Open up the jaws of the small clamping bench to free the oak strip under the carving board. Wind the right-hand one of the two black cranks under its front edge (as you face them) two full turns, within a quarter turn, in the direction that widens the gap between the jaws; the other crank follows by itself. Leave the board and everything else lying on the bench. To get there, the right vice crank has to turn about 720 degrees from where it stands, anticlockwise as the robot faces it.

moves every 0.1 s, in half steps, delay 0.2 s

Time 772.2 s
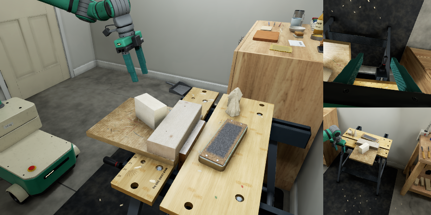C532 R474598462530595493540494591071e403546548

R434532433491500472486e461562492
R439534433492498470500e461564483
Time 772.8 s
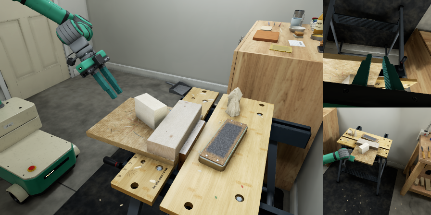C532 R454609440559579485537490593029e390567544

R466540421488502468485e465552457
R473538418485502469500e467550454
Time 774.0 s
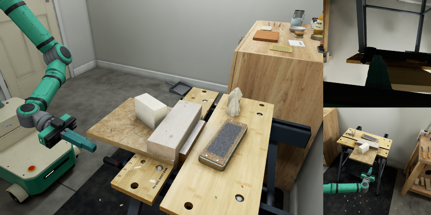C532 R446630381591513461540498592000e373591504

R513510436487506479500e492498417
R511506460492504486500
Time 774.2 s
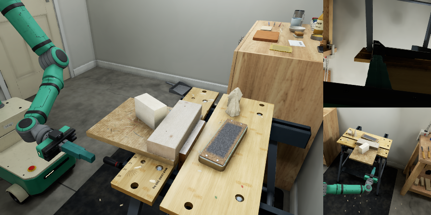C532 R447632375591505459542499591000e371591493

hold
R505498498498500499500
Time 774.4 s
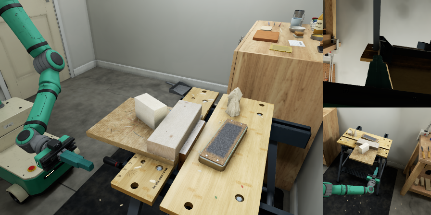C532 R448633370590498457543500590000e371591486

hold
hold
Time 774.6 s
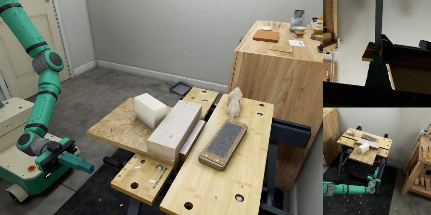C532 R448632369590497457543500590000e371591486

hold
hold
R519498490
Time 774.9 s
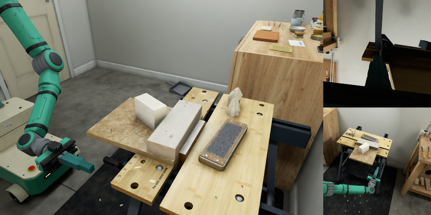C532 R448632370590497457543500590000e372591486

R539496480
R549492475
R549486475
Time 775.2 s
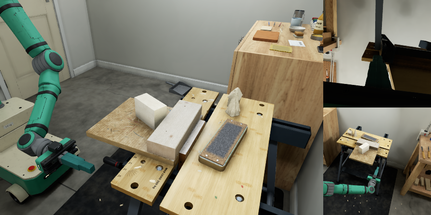C532 R451632368590497457543500590000e373589483

R541480480
R530472487
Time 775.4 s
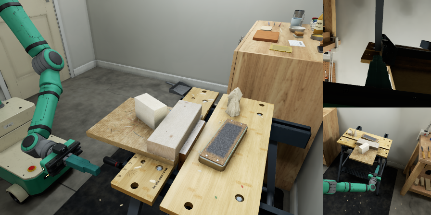C532 R456631365590497457543500590000e376586479

R520464502
R514460512
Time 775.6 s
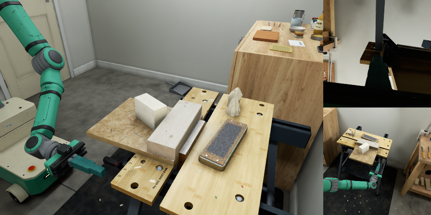C532 R461629363590497457543500590000e378585478

R515464527
R518470538e510502547
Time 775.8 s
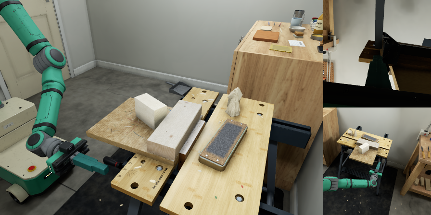C532 R462625364590497457543500590000e379585481

R522482547e510502547
R524494550
